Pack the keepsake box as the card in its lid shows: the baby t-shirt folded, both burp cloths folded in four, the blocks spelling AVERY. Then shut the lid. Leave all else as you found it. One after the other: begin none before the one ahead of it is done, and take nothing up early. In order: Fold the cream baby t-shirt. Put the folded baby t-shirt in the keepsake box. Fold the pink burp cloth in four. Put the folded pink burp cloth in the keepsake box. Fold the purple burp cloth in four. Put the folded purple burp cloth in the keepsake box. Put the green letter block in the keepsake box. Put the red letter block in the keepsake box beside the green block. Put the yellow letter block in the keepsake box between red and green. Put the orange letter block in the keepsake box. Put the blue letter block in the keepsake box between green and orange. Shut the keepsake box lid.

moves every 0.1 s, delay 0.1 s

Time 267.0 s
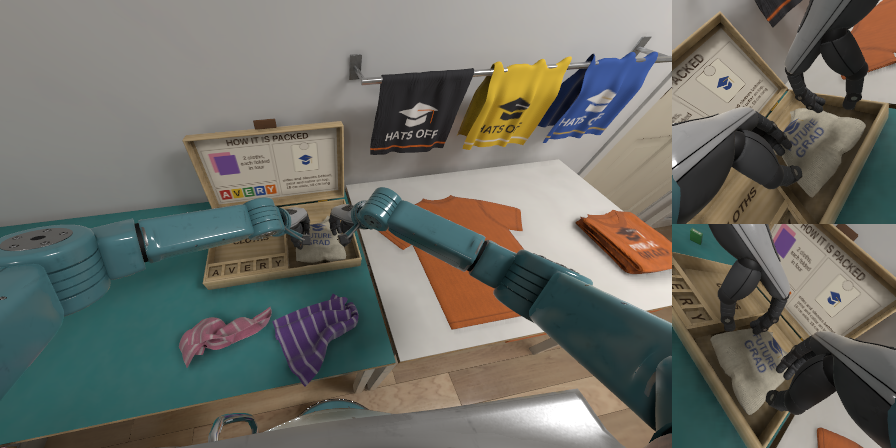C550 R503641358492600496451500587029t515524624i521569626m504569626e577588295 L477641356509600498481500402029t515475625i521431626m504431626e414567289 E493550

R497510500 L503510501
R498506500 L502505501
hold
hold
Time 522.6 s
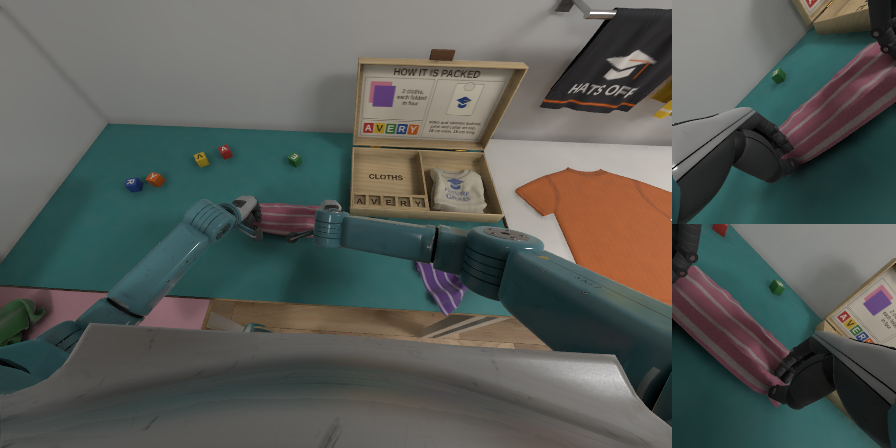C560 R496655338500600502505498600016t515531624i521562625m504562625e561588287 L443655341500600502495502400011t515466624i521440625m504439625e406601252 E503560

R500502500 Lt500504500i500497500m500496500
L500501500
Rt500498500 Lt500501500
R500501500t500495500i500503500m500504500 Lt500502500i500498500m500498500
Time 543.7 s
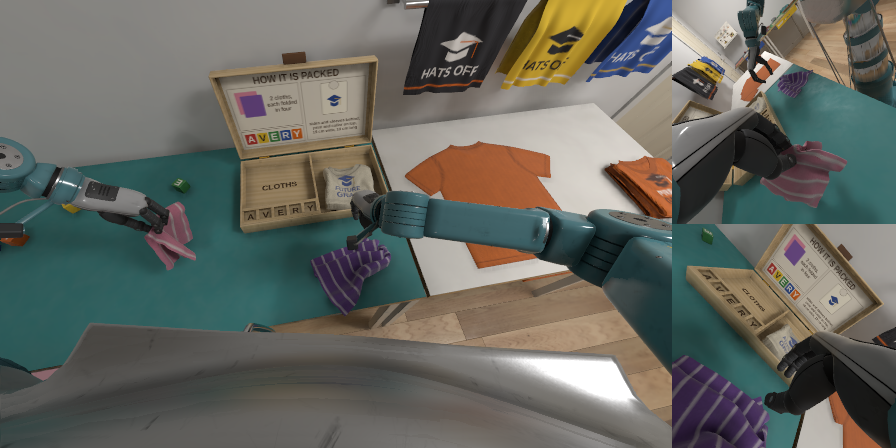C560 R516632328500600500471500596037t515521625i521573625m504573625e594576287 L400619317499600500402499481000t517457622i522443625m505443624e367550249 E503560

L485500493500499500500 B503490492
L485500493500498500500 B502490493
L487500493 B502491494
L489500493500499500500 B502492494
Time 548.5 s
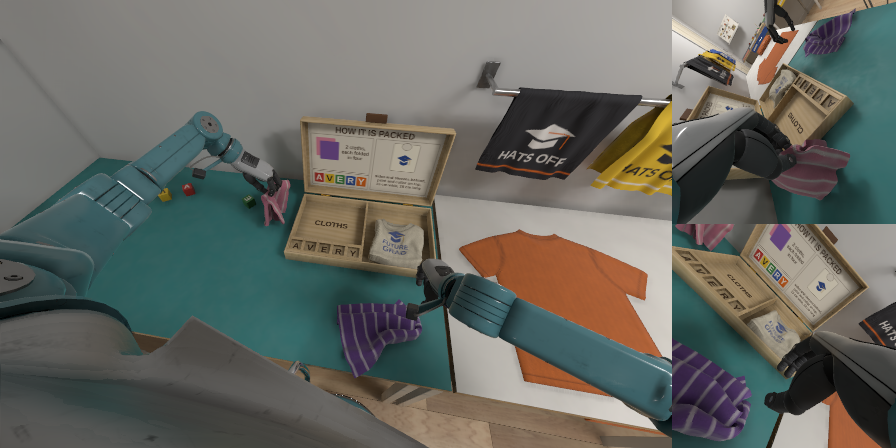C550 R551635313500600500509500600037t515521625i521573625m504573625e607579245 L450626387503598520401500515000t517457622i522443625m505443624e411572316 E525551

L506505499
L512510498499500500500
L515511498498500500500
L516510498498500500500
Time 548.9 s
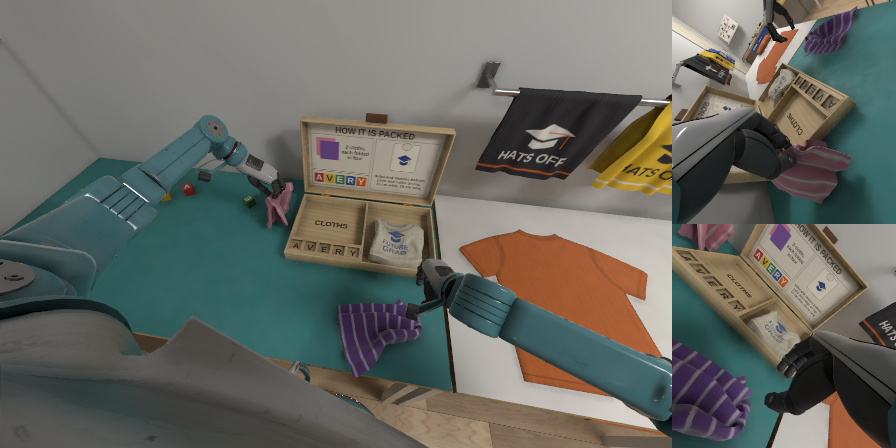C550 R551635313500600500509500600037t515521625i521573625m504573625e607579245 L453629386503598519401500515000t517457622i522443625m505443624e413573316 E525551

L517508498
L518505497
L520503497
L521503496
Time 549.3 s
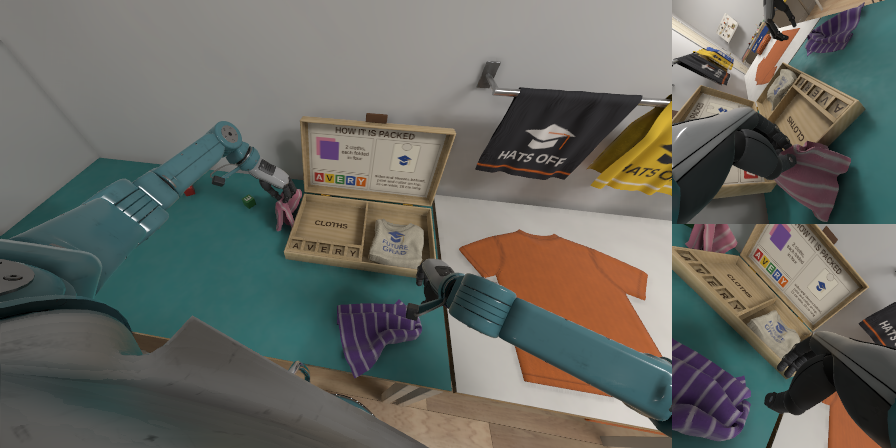C550 R551635313500600500509500600037t515521625i521573625m504573625e607579245 L460632385503598518401500515000t517457622i522443625m505443624e416575317 E525551

L520503497
L520503497e506501502
L519502497
L518502497
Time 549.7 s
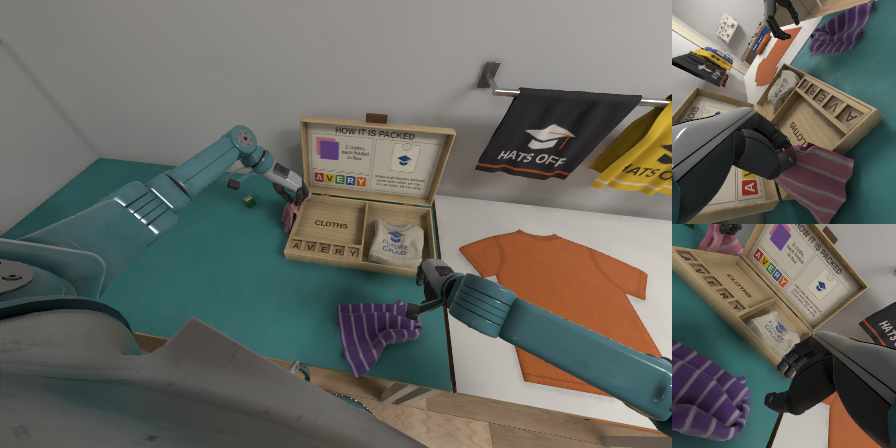C550 R551635313500600500509500600037t515521625i521573625m504573625e607579245 L469633384502598518401500515000t517457622i522443625m505443624e419576317 E525551

L518503497
L518503497
L517503497
L517503497
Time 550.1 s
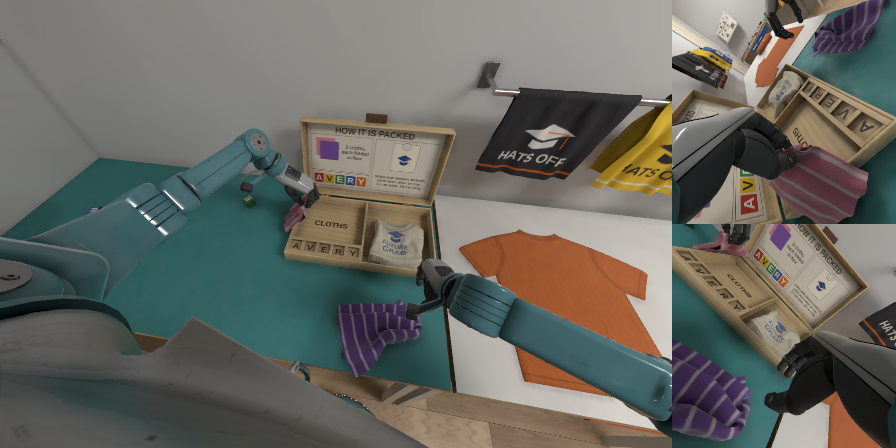C550 R551635313500600500509500600037t515521625i521573625m504573625e607579245 L477634383503598518401500515000t517457622i522443625m505443624e422578318 E525551

L517503497
L516502498
L510501499
hold
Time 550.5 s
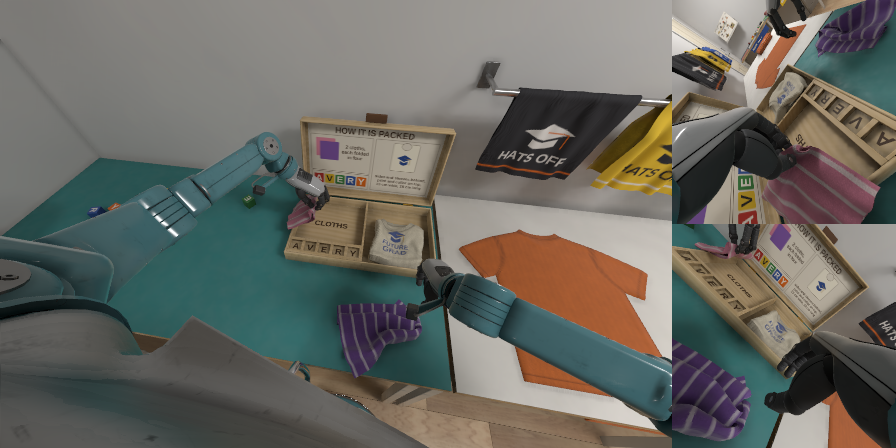C550 R550635313500600500509500600037t515521625i521573625m504573625e607579245 L484636382503598518401500515000t517457622i522443625m505443624e426579318 E525551

L500500500
hold
hold
hold
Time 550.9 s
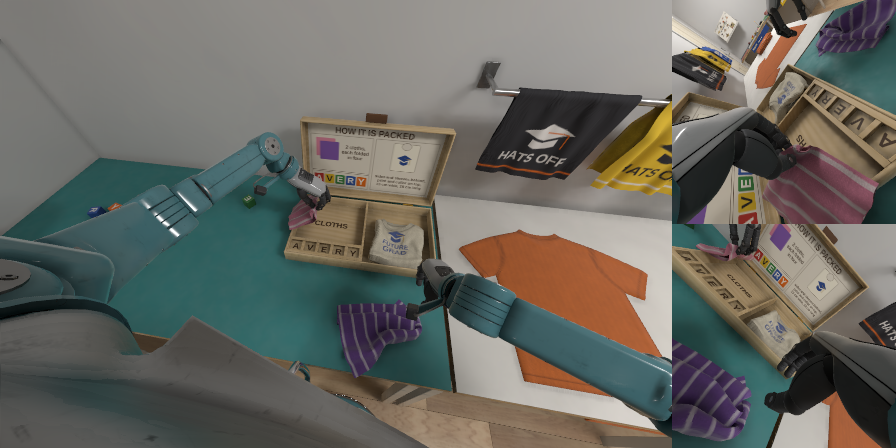C550 R550635313500600500509500600037t515521625i521573625m504573625e607579245 L484636382503598518401500515000t517457622i522443625m505443624e427579318 E525551

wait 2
L504504499499500500500
L508508498498500500500
L510510497498500500500
L509510497498500500500
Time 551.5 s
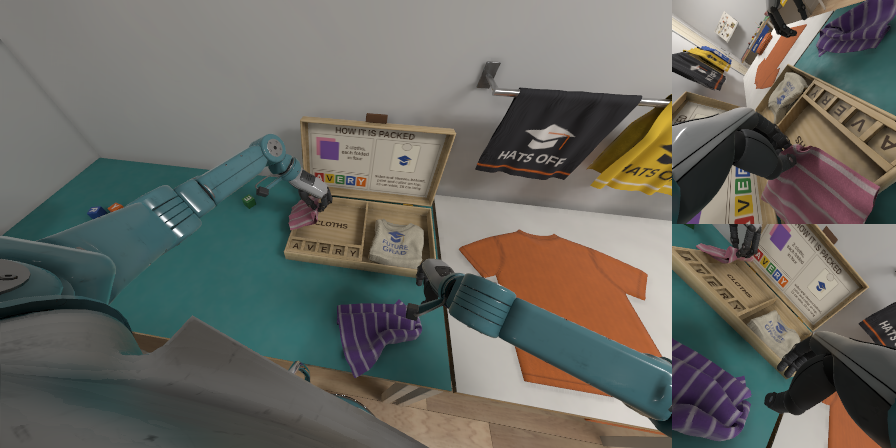C550 R551635313500600500509500600037t515521625i521573625m504573625e607579245 L486637381503599517401500515000t517457622i522443625m505443624e429580318 E525551

L510510497498500500500
L510509497498500500500
L511509497
L510509498
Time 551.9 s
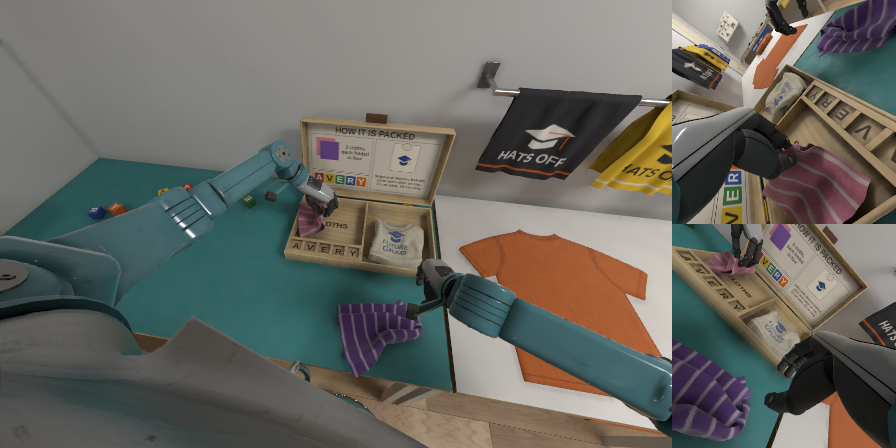C550 R551635313500600500509500600037t515521625i521573625m504573625e607579245 L490642380503599514401501515000t517457622i522443625m505443624e433581319 E525551

L511510497499500501500
L511510497
L511509498
L511509498499500500500
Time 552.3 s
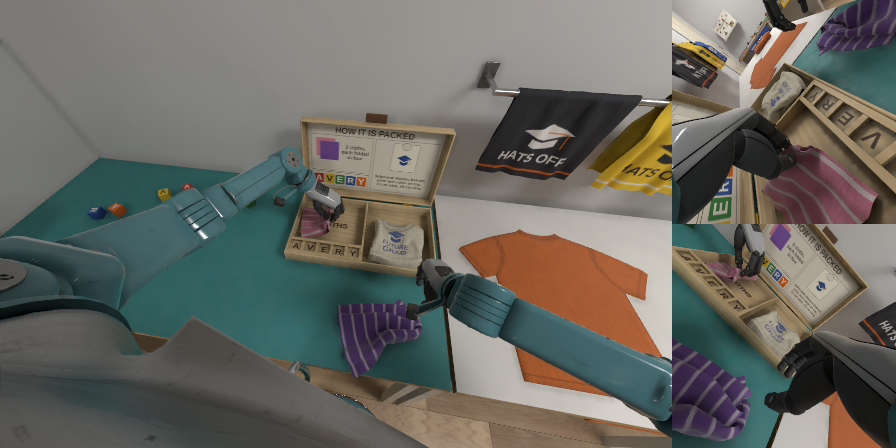C550 R551635313500600500509500600037t515521625i521573625m504573625e607579245 L495646379502599512401500515000t517457622i522443625m505443624e438582319 E525551

L511508497
L510508497
L510508498
L509508499499500500500
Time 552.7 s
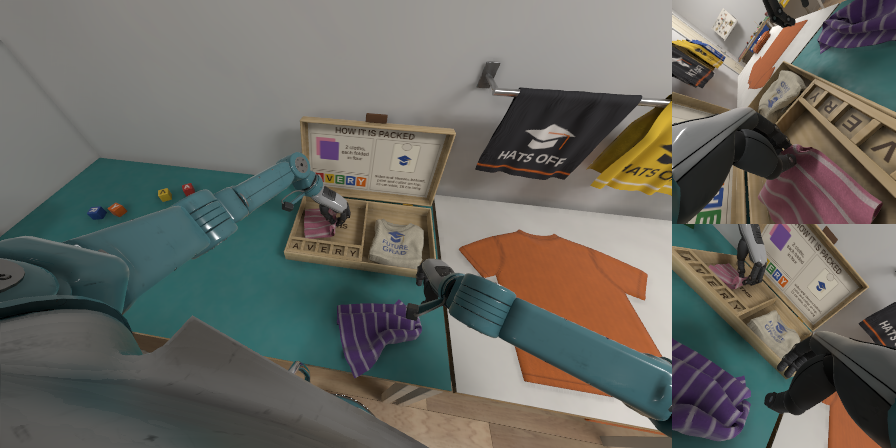C550 R550635313500600500509500600037t515521625i521573625m504573625e607579245 L499650377502599511401500515000t517457622i522443625m505443624e443582319 E525551

L510508499
L510507498
L511507498499500500500
L512507499498500500500
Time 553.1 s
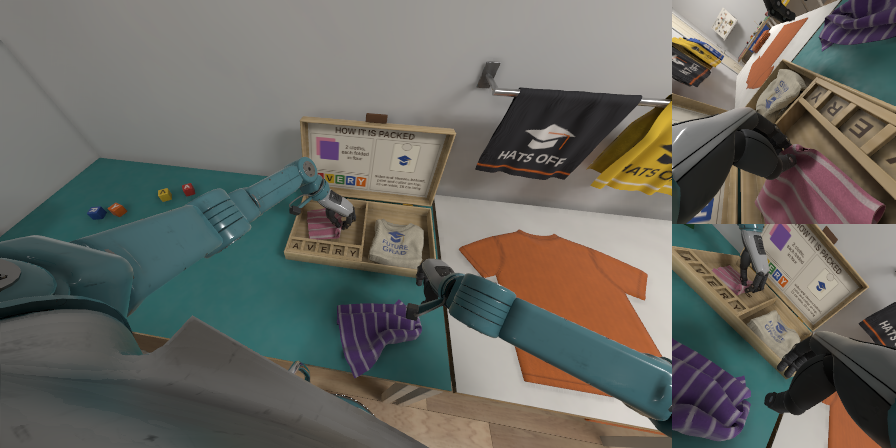C550 R550635313500600500509500600037t515521625i521573625m504573625e607579245 L503653377502599510401500515000t517457622i522443625m505443624e449582319 E525551

L508505499
hold
hold
hold
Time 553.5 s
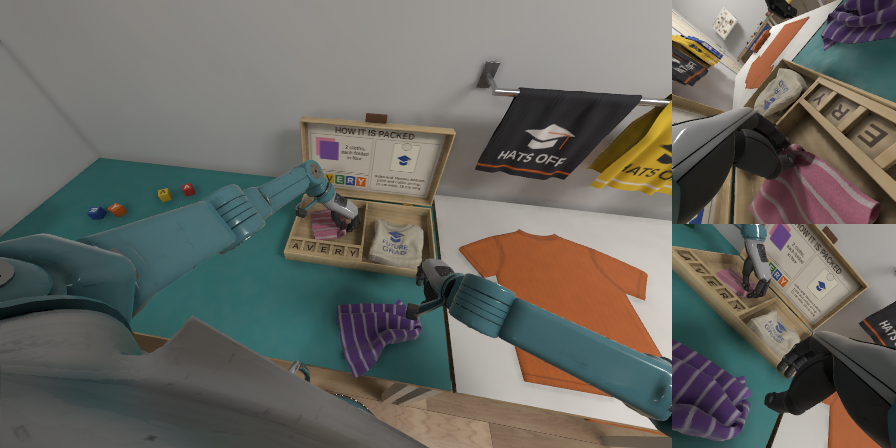C550 R550635313500600500509500600037t515521625i521573625m504573625e607579245 L507655376502600508401501515000t517457622i522443625m505443624e455580320 E525551

L500500500
hold
L500501500t500490496i499509497
L500503500t500491497i499508497m500502499
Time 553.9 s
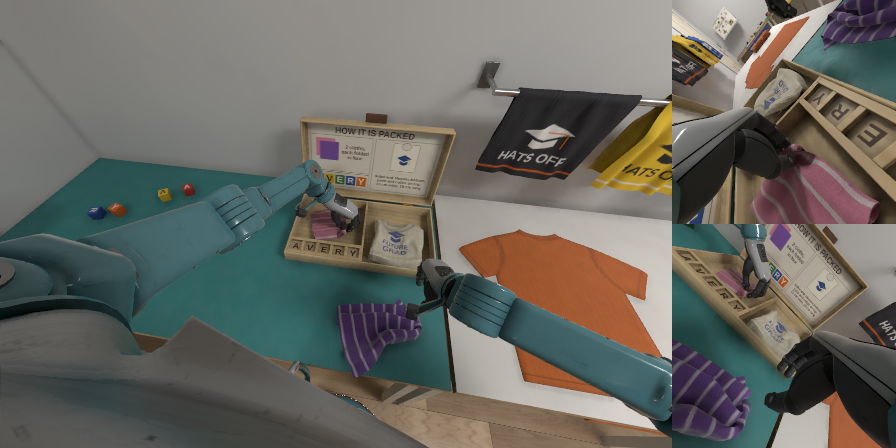C550 R550635313500600500509500600037t515521625i521573625m504573625e607579245 L507655376502600508401501515000t517457622i522443625m505443624e455580320 E525551

L500503501500501498500t500493498i499507498m500501500
L499502501499501496500t499499500i499504499m499500500
L501501500499500496500t499510501i499496500m500494501
L504500499500500497500t499510502m500496501
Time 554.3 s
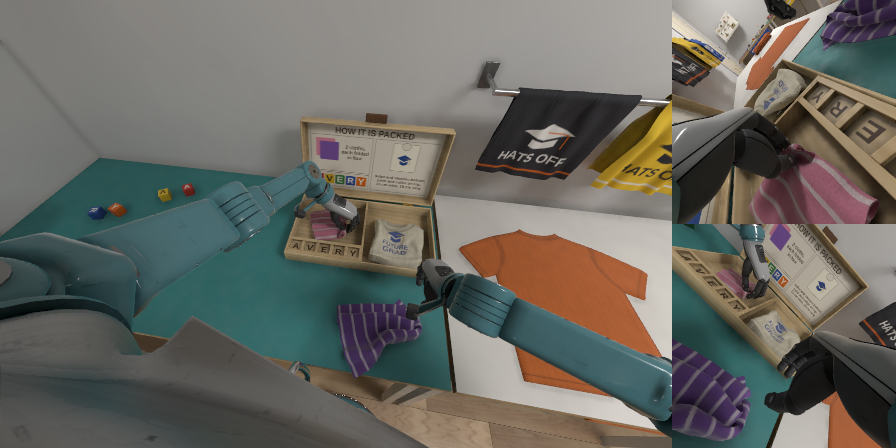C550 R551635313500600500509500600037t515521625i521573625m504573625e607579245 L507656376505600508401504516000t517458623i521443625m504443624e458579321 E525551

L506500499t499512502i500494501m500495501
L508498499500500499500t499505501i500498501m500500501
L507495500t500504500i500497500m500498500
L504493499500499500500i500499500
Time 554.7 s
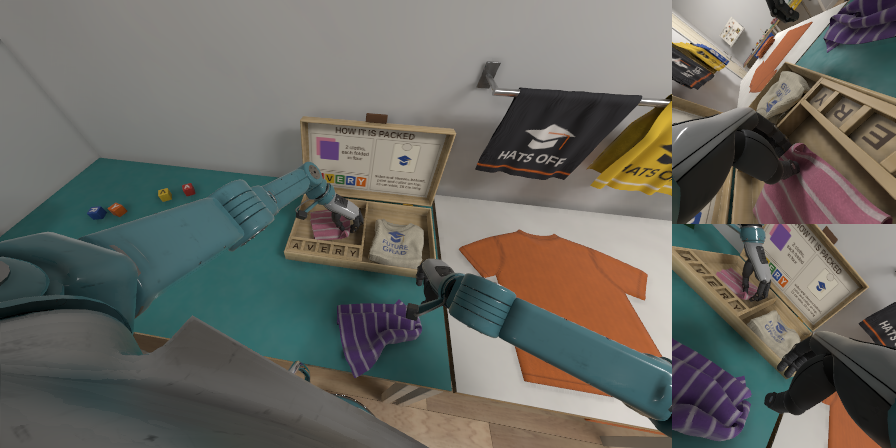C550 R551635313500600500509500600037t515521625i521573625m504573625e607579245 L509656376508599508401507516016t515469625i521438626m504438625e459578321 E525551

L501491499
L500491499500498500500
L501491499
L501491499500498500500
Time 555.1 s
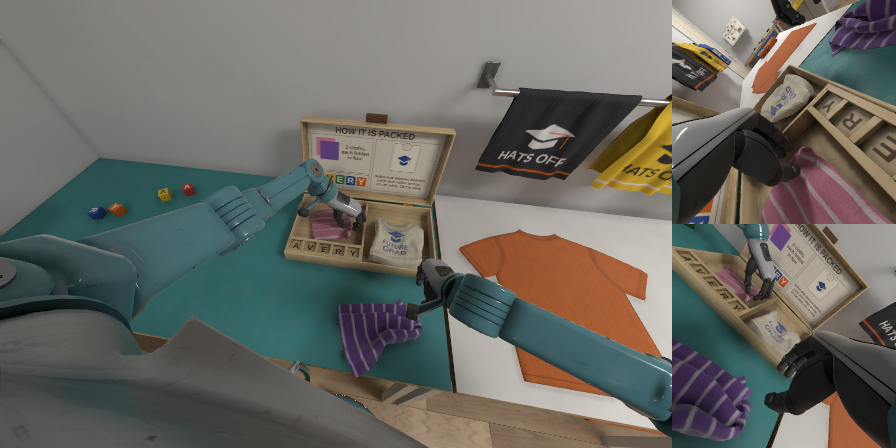C550 R551635313500600500509500600037t515521625i521573625m504573625e607579245 L510652376508599508401507514019t515470624i521436626m504437625e454581319 E525551

L500493500
L500497500
hold
hold
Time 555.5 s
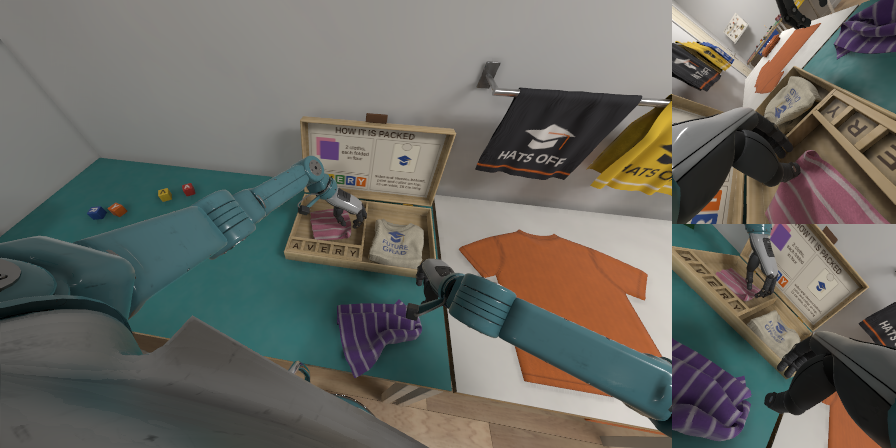C550 R551635313500600500509500600037t515521625i521573625m504573625e607579245 L511649376508599508401507512019t515470624i521437626m504437625e451582319 E525551

L499498500500499500500m500499500
L495489497500494501500t500504500i500496500m500495500
L491480493500488502500e460506495
L489477490500485502500m500497500
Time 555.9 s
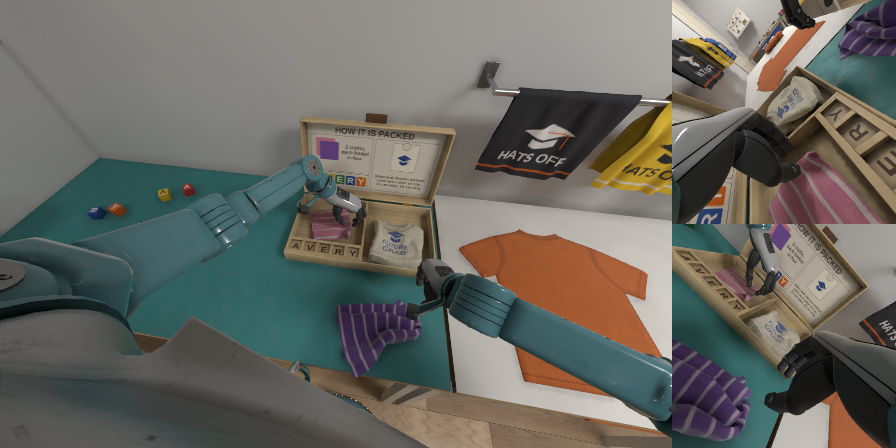C550 R550635313500600500509500600037t515521625i521573625m504573625e607579245 L509646375506599509400505506023t515472624i521435626m504434625e447584318 E525551

L489478488499485501500i500498500m500499500
L489481487498485500500t500506500i500494500m500495500
L489485485497485500500
L489489483497485500500
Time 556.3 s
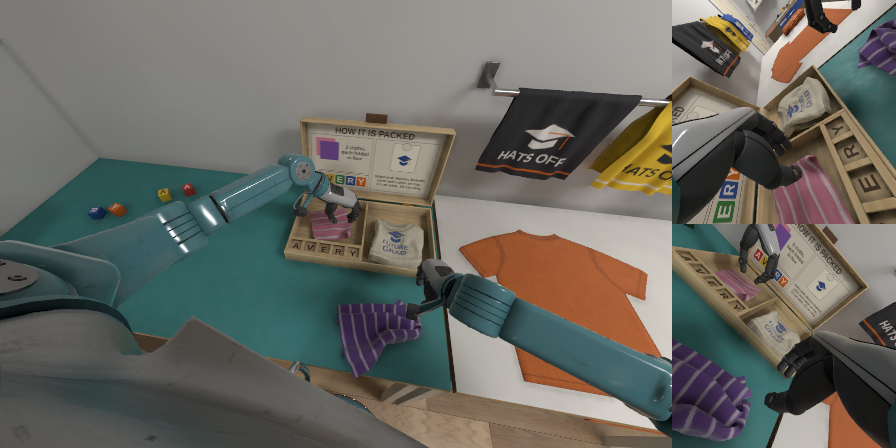C550 R550635313500600500509500600037t515521625i521573625m504573625e607579245 L504638370502600508401503483032t515476624i521430626m504430625e430585315 E525551

L489490482496485500500t500502500m500498500
L489491482496486500500
L489491482497486500500
L489492482497485500500
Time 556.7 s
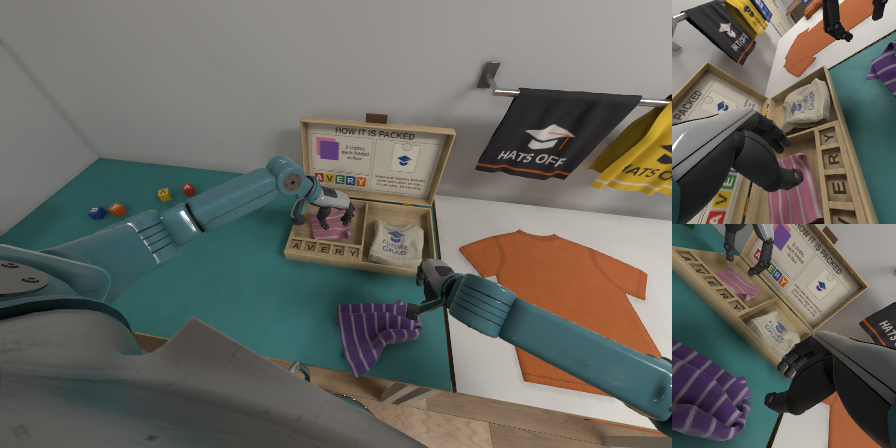C550 R551635313500600500509500600037t515521625i521573625m504573625e607579245 L499633362501600504407502462038t515479624i521427626m504427625e420585310 E525551

L489492484496486500500
L493495490497491500500
hold
hold
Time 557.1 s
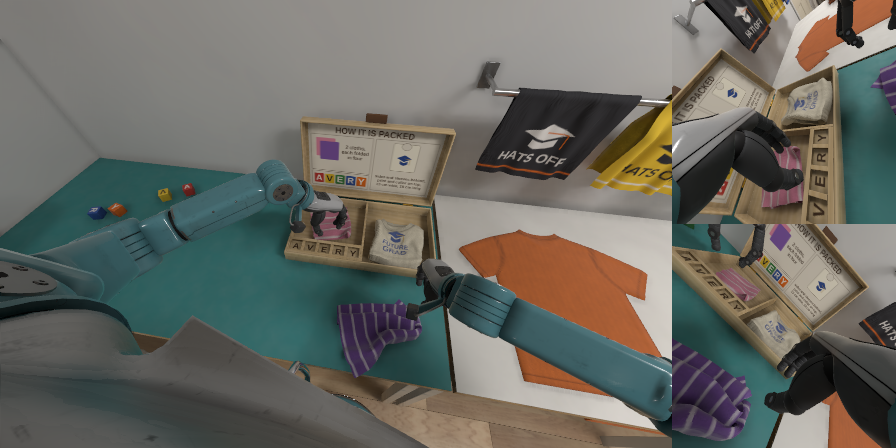C550 R551635313500600500509500600037t515521625i521573625m504573625e607579245 L496631356500600500415500448038t515480624i521427626m504427625e413585306 E525551

hold
B499500501
B496498510
B489495526
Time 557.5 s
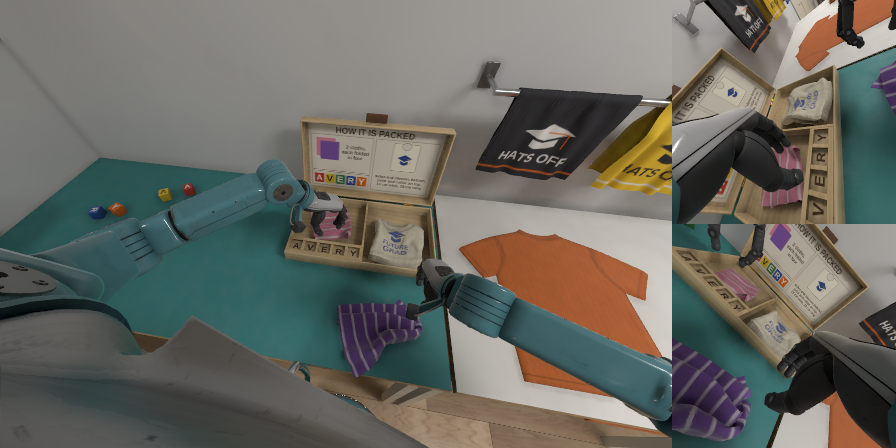C550 R551635313500600500509500600037t515521625i521573625m504573625e607579244 L496631356500600500415500448038t515479624i521427626m504427625e414585307 E525551

B482492543
L499499498 B477490555
B474489560
B475489559
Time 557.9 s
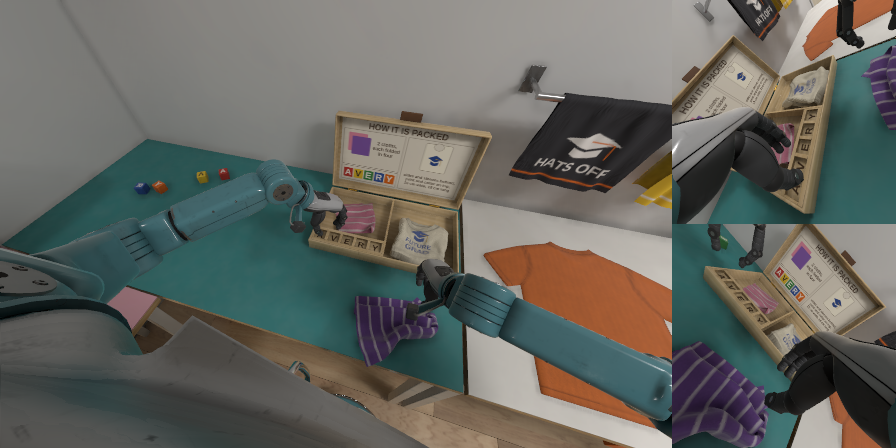C550 R551635313500600500509500600037t515521625i521573625m504573625e608579244 L496631356500600500415500448038t515479624i521427626m504427625e416585310 E525551

B479491551
B484493538
B491496521
hold
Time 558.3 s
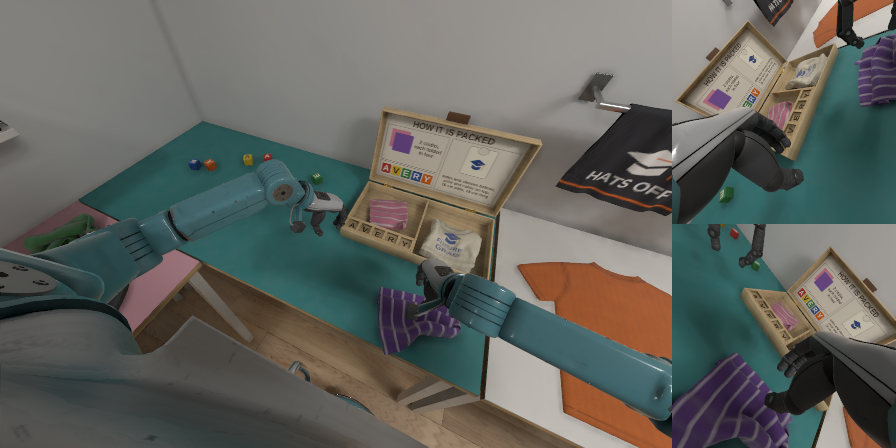C550 R551635313500600500509500600037t515521625i521573625m504573625e608579245 L496630356501600500415500448038t515480624i521427626m504427625e414585308 E525551

hold
hold
hold
hold
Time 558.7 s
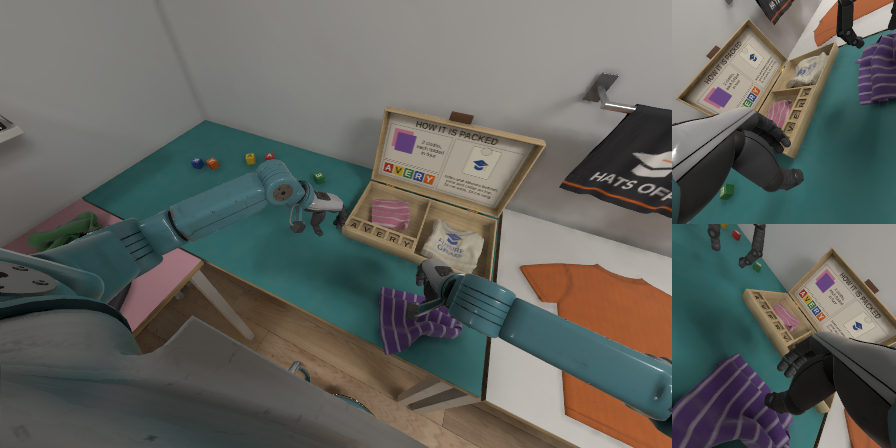C550 R550635313500600500509500600037t515521625i521573625m504573625e607579244 L496631356500600500415500448038t515480624i521427626m504427625e413585306 E525551

hold
hold
E492503
E468512
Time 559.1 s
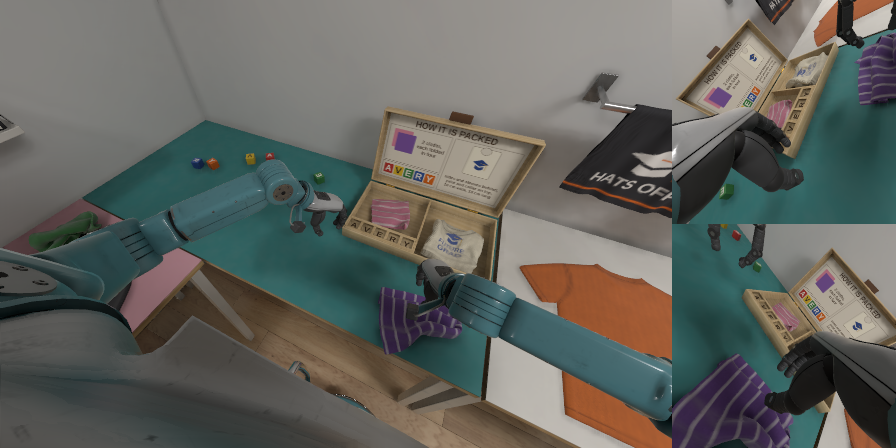C550 R550635313500600500509500600037t515521625i521573625m504573625e607579245 L495631356500600500415500448038t515480624i521427626m504427625e413585306 E525551

E437523
E413532
E407534
E423528
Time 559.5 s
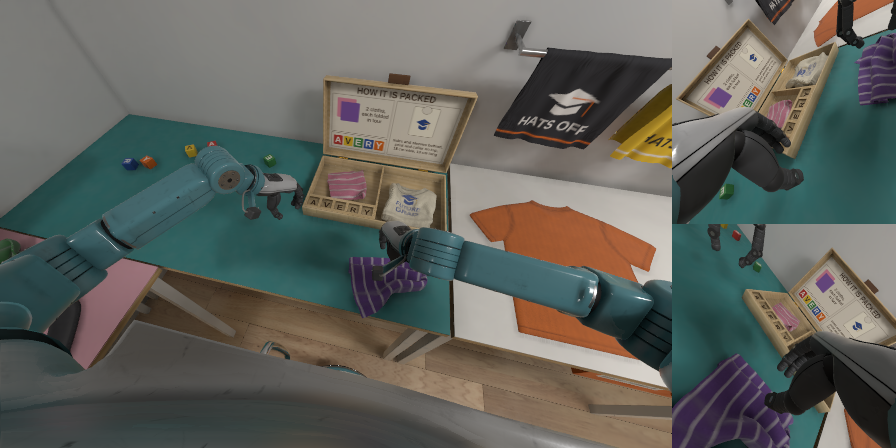C556 R527633325500600500482500598037t515521625i521573625m504573625e600577274 L462629351500600500432500427038t515480624i521427626m504427625e397584281 E510556

hold
hold
hold
hold
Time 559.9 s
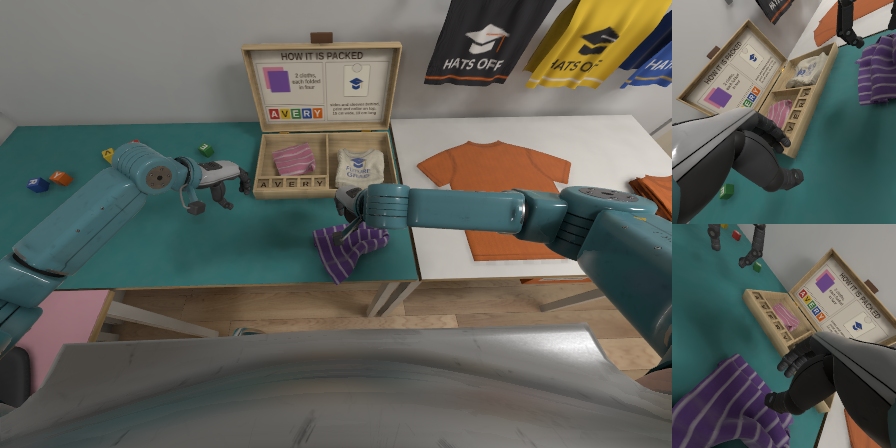C561 R507632329500600500462500592037t515521625i521573625m504573625e589576295 L439628342500600500449500414038t515480624i521427626m504427625e389582260 E498561

hold
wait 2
R509500502t500502499i500498500m500498500 L512503492500503500500t500499500i500501500m500501500
R519501503t500506499m500499500 L523507485500506500500
R523502504t500501500i500499500m500499500 L529508481500507500500
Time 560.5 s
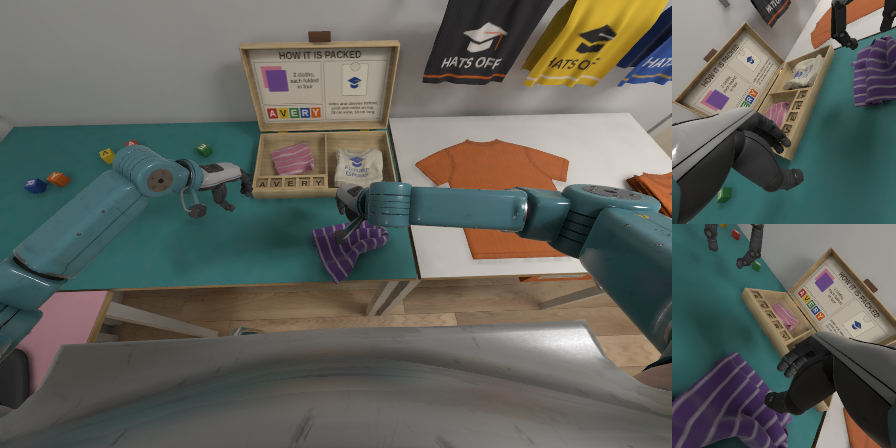C561 R510632330500600500462500592035t515522624i521572625m504572625e590576295 L442629340500600500447500415037t515479624i521427626m504427625e390583259 E497561

R523502504t500504500i500499500m500499500 L529508481500507500500
R522501504t500498500 L528508482500506500500
R523501503500499500500t500499500m500499500 L528509481500506500500i500501500
R525502503500498500500t500503500i500498500 L529509480500507500500t500495499i500504499m500501499
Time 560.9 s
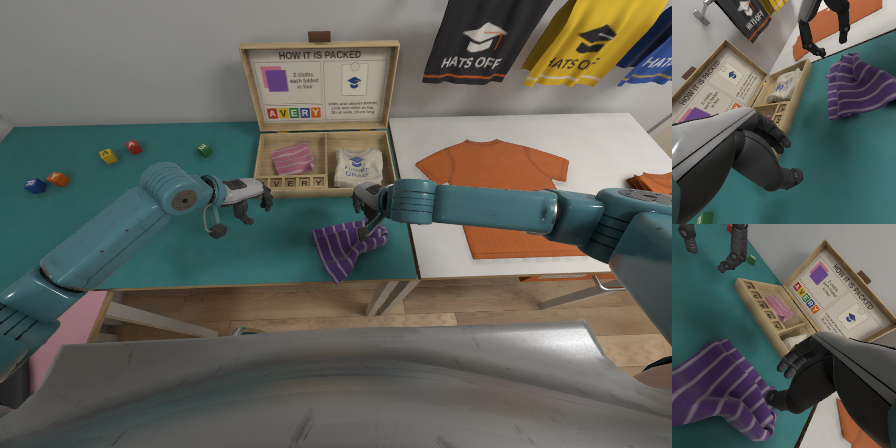C561 R519633332500600500461500592031t515524624i521571625m504571625e599573292 L454632332500600500439500421036t515479624i521428626m504428625e392587258 E497561

R526502503500497500500t500500501i500499500e521488491 L531509479500507500500t500499500i500501500m500501500
R526502504500496500500t500505499i500498500m500499500e521486491 L531509479500506500500t500495500i500503500m500502500
R526502504500496500500t500498500i500501500e520487490 L532509478500506500500t500501500i500499500m500501500
R527502503500497500500 L532509478499506500500t500501500
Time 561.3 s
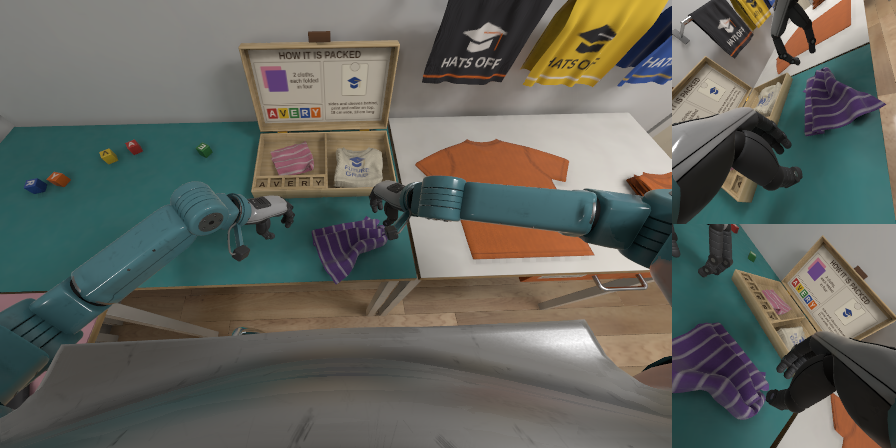C561 R530633333500600500457500590028t515526624i521569625m504570625e608569288 L467636323500600500431500427031t515475624i521431625m504429625e397591256 E497561

R525502503500497500500i500501500 L529509480499506500500
R515501502 L518506488500504500500
R505500501500499500500 L506502495
R500500500
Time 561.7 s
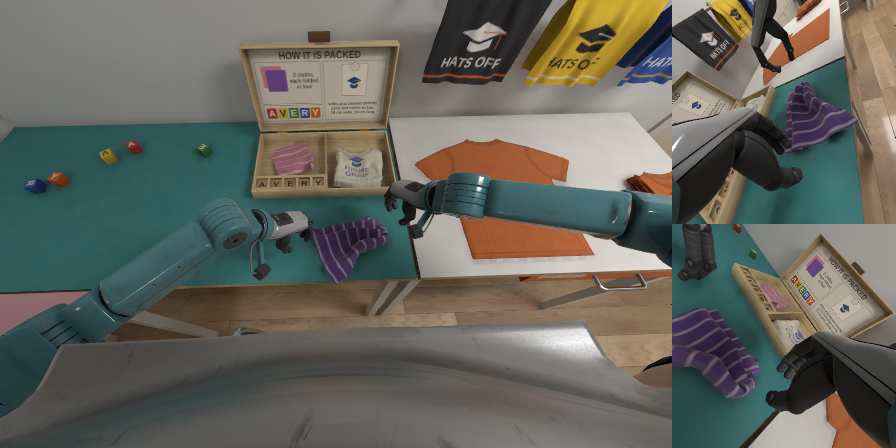C561 R539634334500600500454500589031t515524624i521570625m504570625e614565284 L477639316500600500427500432033t515477624i521429625m504430625e402596255 E497561

hold
L502500500500499500500t500501500i500499500m500498500
L510503495500493500500
L519505489499488500500
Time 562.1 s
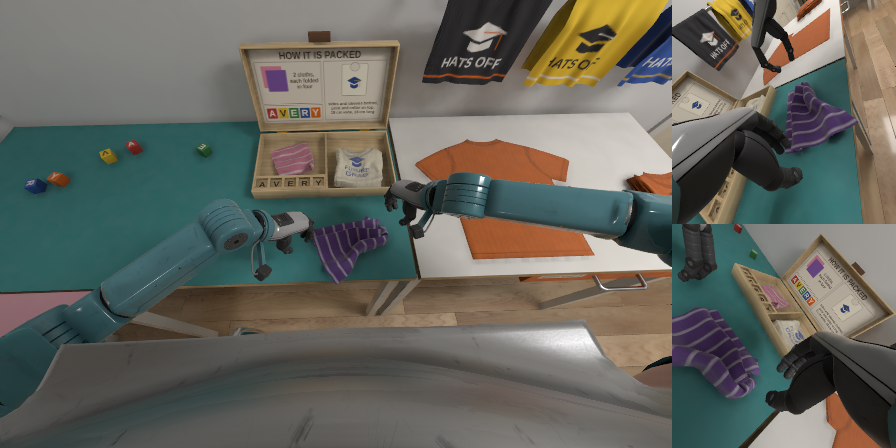C561 R539634334500600500453500588031t515524624i521570625m504570625e614565284 L478639316500600500428500431034t515477624i521429625m504429625e403596255 E497561

L524505486499485500500
L524506486500484501500
L523506486500484501500
L522506487499485500500
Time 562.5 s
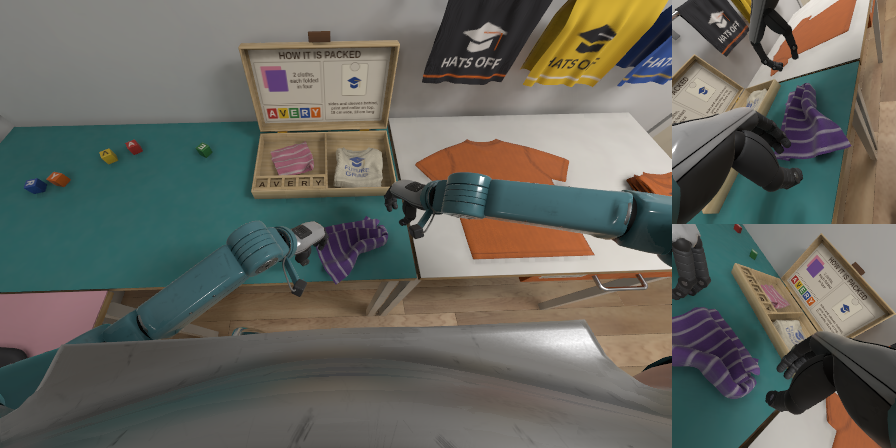C561 R539634334500600500453500588031t515524624i521570625m504570625e614565284 L488642310499600499445499416035t515478624i521429625m504428625e414603250 E497561

L519507488499485500500
L517508489500486501500
L515508489500486501500
L514508490499486500500
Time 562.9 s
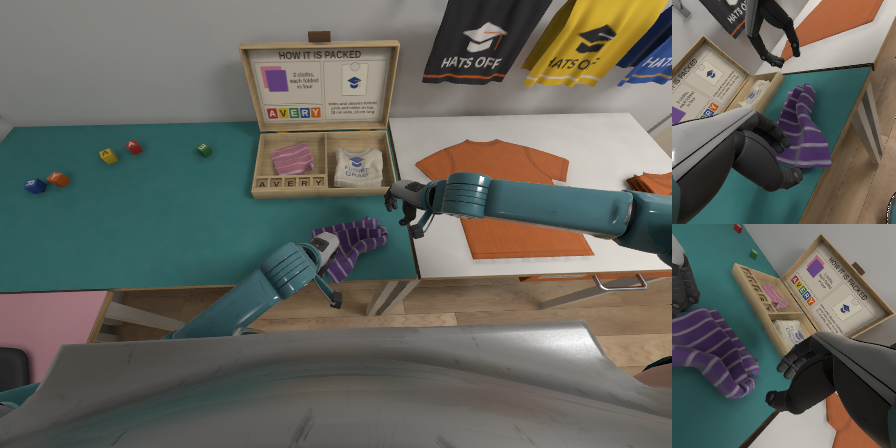C561 R539634334500600500453500588031t515524624i521570625m504570625e614565284 L496645305499600498465498406035t515478624i521429625m504428625e427608243 E497561

L512510491499486500500
L510510493500487500500
L507511495500491501500
L505511496
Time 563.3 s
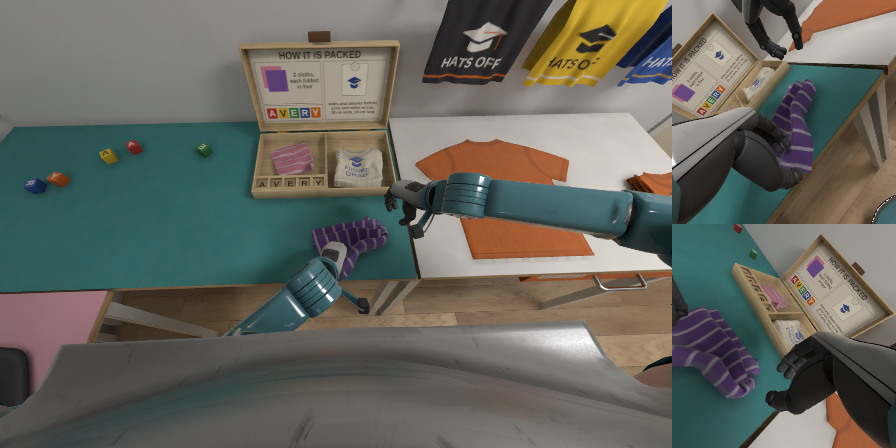C561 R539634334500600500453500588031t515524624i521570625m504570625e614565284 L501649301500600497484497401035t515478624i521429625m504428625e437610237 E497561

L503508498500499500500
hold
L500500500
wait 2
L501504500
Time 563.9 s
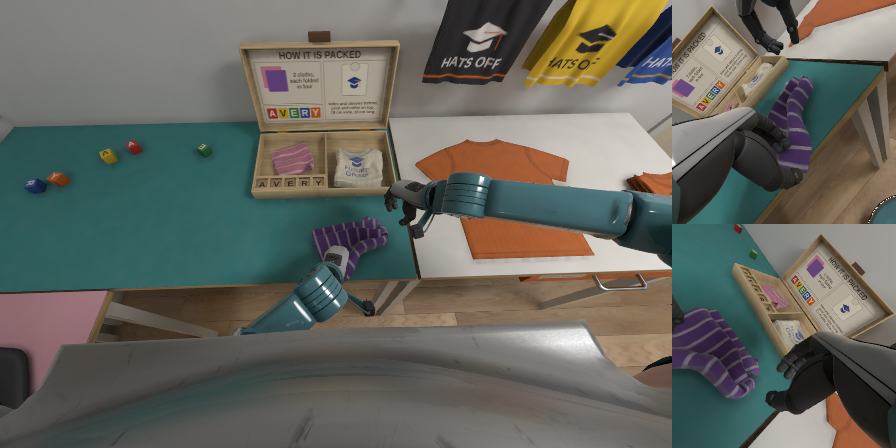C561 R539634334500600500453500588031t515524624i521570625m504570625e614565284 L502652301500600497486497401035t515478624i521429625m504428625e439610235 E497561

L502507500
L502505500
hold
hold
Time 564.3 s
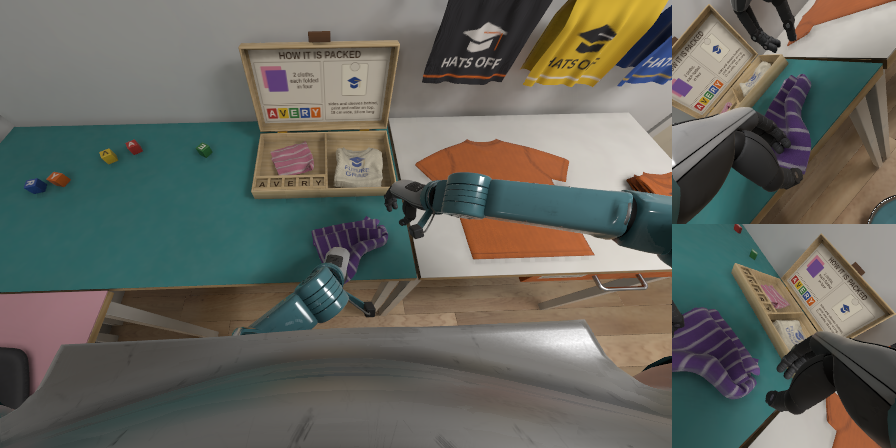C561 R539634334500600500453500588031t515524624i521570625m504570625e614565284 L502653301500600497486497401035t515478624i521429625m504428625e439610235 E497561

hold
L500501500
L500503500
L500504500
L500505500
L500505500
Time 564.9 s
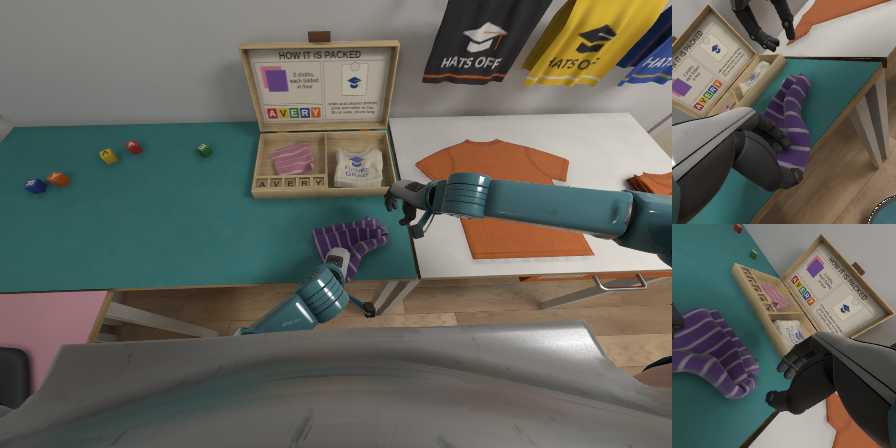C561 R539634334500600500453500588031t515524624i521570625m504570625e614565284 L502654301500600497486497401035t515478624i521429625m504428625e439610235 E497561

L500505500
L500503500
L500500500
Li500499501m500500501
hold
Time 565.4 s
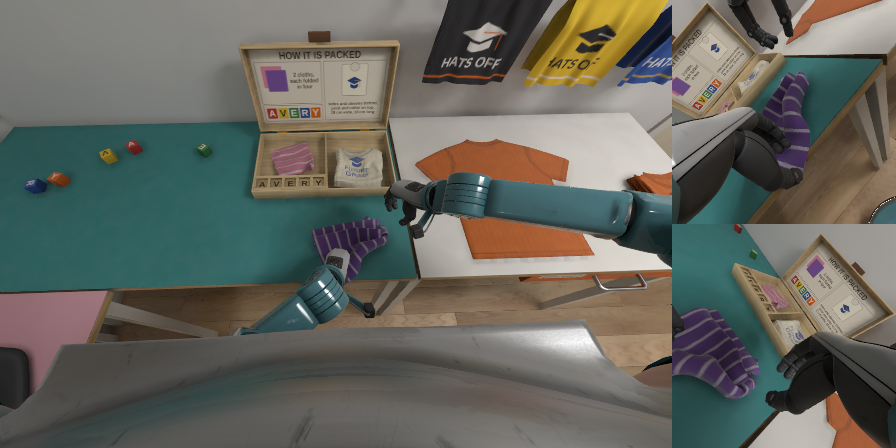C561 R539634334500600500453500588031t515524624i521570625m504570625e614565284 L502656301500600497486497401035t515478624i521429625m504428625e439610235 E497561

hold
Li501498500
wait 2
L500501503
L501501507
L501500509i500499500
L501501509
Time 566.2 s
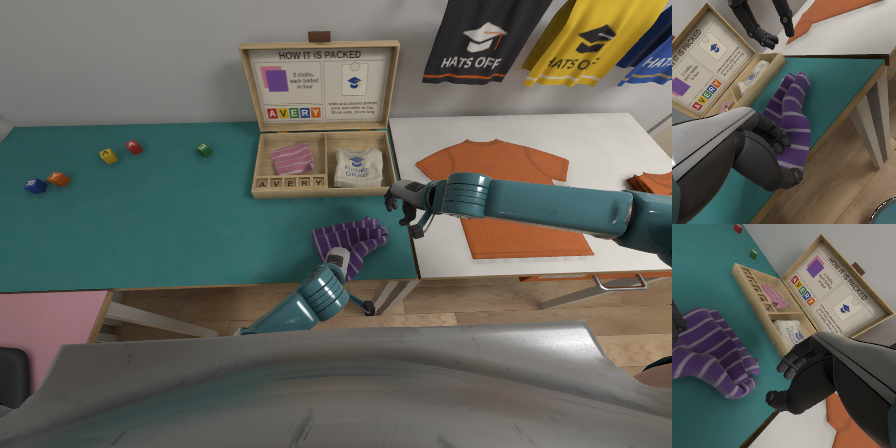C561 R539634334500600500453500588031t515524624i521570625m504570625e614565284 L502656302500600497486497401035t515478624i522428625m504428625e440610236 E497561

L500501510
L500501510i499500500
L501501509
L501501509
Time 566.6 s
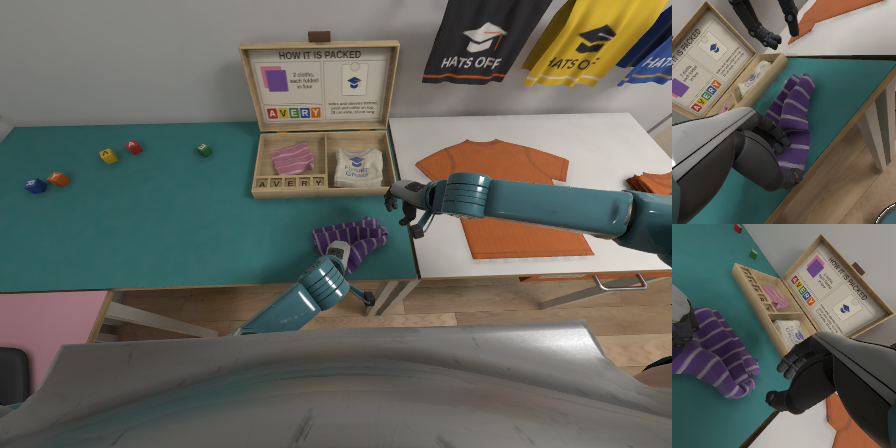C561 R539634334500600500453500588031t515524624i521570625m504570625e614565284 L503656306500600497486497401035t515478624i521428625m504429625e441610239 E497561

L500501506
Lm499498500
L500501500i500499501
hold
hold
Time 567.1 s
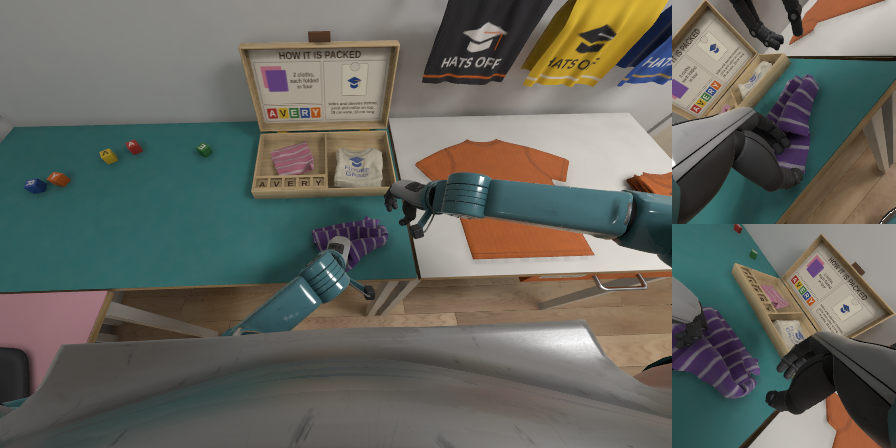C561 R539634334500600500453500588031t515524624i521570625m504570625e614565284 L503656309500600497486497401035t515478624i521429625m503428625e442610241 E497561

L500501500503500500500
L500501499505500500500i501498500m501501500
L500501498504500500500
L500500499
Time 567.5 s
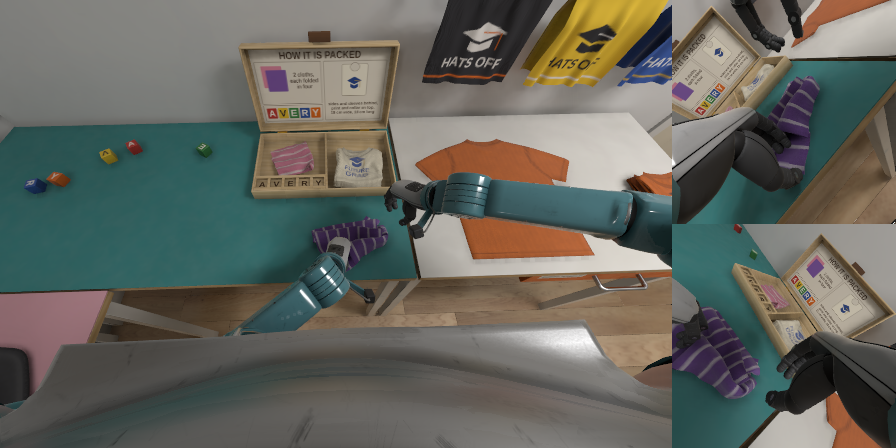C561 R539634334500600500453500588031t515524624i521570625m504570625e614565284 L503656309500600501486501401036t515478624i521428626m504427625e441610240 E497561

L500500500
Li500501499
hold
Li500501500
L500502500
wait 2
L500502499t501498500i500502500m500501500
